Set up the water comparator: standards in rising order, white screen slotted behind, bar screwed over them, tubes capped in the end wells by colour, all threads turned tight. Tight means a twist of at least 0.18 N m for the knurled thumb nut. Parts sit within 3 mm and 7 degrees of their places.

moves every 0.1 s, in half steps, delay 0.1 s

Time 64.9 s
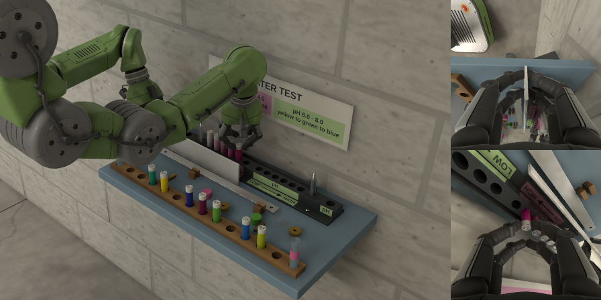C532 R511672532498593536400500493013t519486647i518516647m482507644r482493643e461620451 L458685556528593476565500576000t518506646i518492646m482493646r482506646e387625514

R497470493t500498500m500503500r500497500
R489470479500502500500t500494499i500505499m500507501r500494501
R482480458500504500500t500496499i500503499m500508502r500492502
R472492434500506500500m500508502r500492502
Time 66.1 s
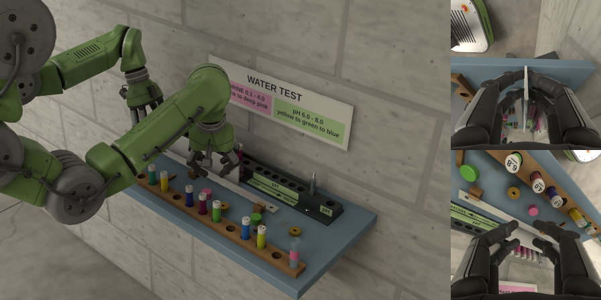C532 R495668492504593536400501508022t519481646i518520646m482519646r482481646e434630419 L458684556528593476565500576000t518506646i518492646m482493646r482506646e387625514

R480510454498504501500
R491522478
R495530493
R499520498
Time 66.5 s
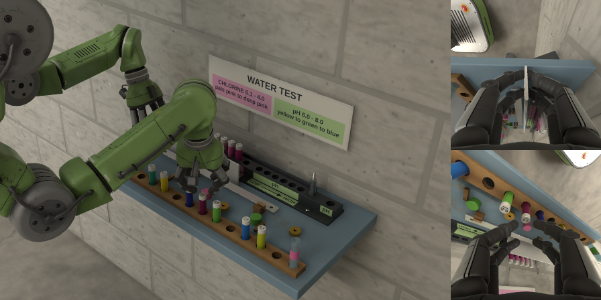C532 R491671484504593536401500510022t519481646i518520646m482519646r482481646e429631415 L458684556528593476565500576000t518506646i518492646m482493646r482506646e387625515

R497508499
hold
hold
R499500498t500502500i500498500m500498500r500502500
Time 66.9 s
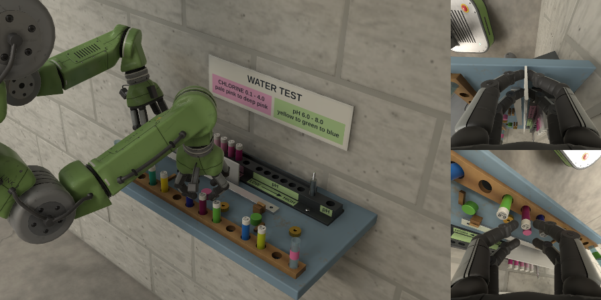C532 R491673484504593536401500510022t519481646i518520646m482519646r482481646e429631415 L458684556528593476565500576000t518506646i518492646m482493646r482506646e387625514

R499502498t500504500i500496500m500495500r500505500
Ri500496500
Rt500504500i500496500m500495500r500505500
Rt500504500i500496500m500495500r500505500
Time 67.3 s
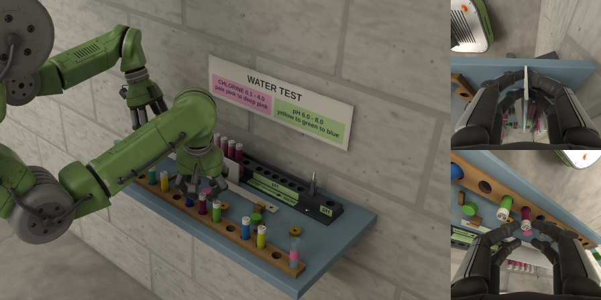C532 R491674484504593536401500510015t519485646i518516646m482515646r482485646e429631415 L458684556528593476565500576000t518506646i518492646m482493646r482506646e387625514

R497496499t500504500i500496500
R497480499t500501500i500496499m500497499r500503499
R498460501t500505497i500490495m500492496r500508496
R505440511t500510495i500484492m500487493r500513493
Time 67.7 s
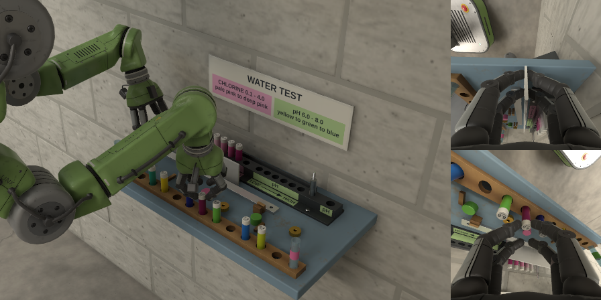C532 R491671484504593536401500510013t519486647i518515647m482510646r482490646e430630416 L458684556528593476565500576000t518506646i518492646m482493646r482506646e387625514

R512432523500498500500t500511495m500488494r500512494
R528444549500494500500t500511496m500490496r500510496
R540464572500490500500i500485494
R546478587500488500500
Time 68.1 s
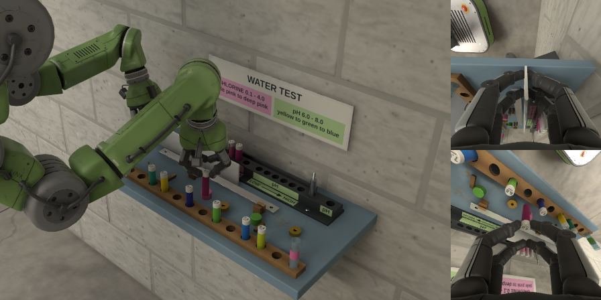C532 R495660491503593536400500507010t519487646i518513645m482506644r482494644e440627424 L458684555528593476565500576000t518506646i518492646m482493646r482506646e387625514

R547482589500488500500
R548484591500488500500
R548484591502488499500
R549492588502490499500
